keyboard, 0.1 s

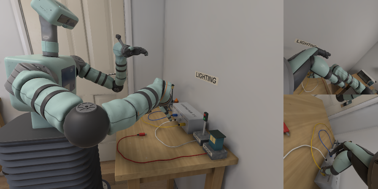R 117 305 601, 43 90 9, -12 -5 99, 29, tips 12 10 104, 12 67 105, 6 36 58. L -32 22 690, -5 14 -99, -100 0 5, 81, tips 13 10 103, 18 -89 104, 3 -89 105. Base. Camera 1248, -1 31 95, 100 2 0

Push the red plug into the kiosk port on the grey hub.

R> a23 r1 s3 z2
